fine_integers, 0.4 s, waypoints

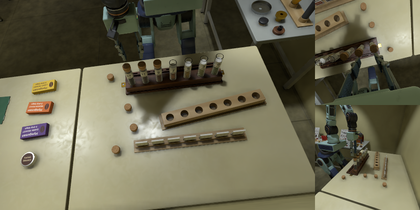R 380 -169 206, 0 1 -100, -1 -100 -1, 52. Base. Camera 868 -79 728, -44 -3 -90, 10 99 -8
37990,-16891,20576,-31307,101,-17,5166,0,0,0

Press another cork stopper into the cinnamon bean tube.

34519,-29479,11254,-31360,111,3,5167,-2,7,0
